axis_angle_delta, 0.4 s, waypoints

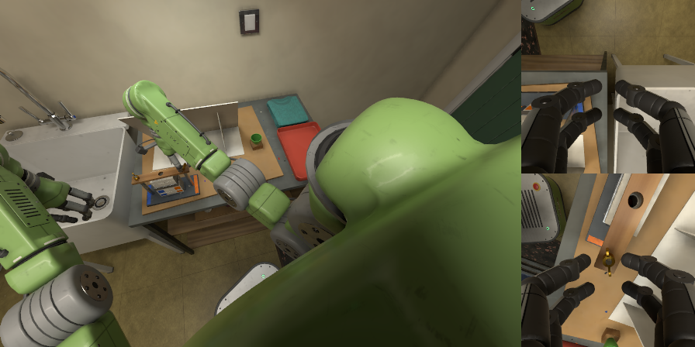R 571 -114 184, 1 1 -100, 100 -5 1, 32, tips 18 -26 146, 18 22 146, -18 24 147, -18 -24 146. L 575 189 222, 1 0 -100, 49 87 0, 13, tips 18 15 147, 18 -15 147, -18 -15 146, -18 14 147. Base. Camera 85 -46 736, 39 -37 -84, -68 -73 0

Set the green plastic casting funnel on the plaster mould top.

right position: -2.2 -8.6 -0.2; rotation: 0.01 -0.11 0.99 4.3; gripper: 5.5; thumb: 0.0 -1.0 0.0; index: 0.0 1.3 0.0; middle: 0.0 1.1 0.0; ring: 0.0 -1.1 0.1
left position: -0.3 0.8 0.2; rotation: 0.66 0.74 -0.11 0.4; gripper: 1.3; index: 0.0 0.1 0.0; middle: 0.0 0.0 0.0; ring: 0.0 0.0 0.0
base: 0.0 0.0 0.0
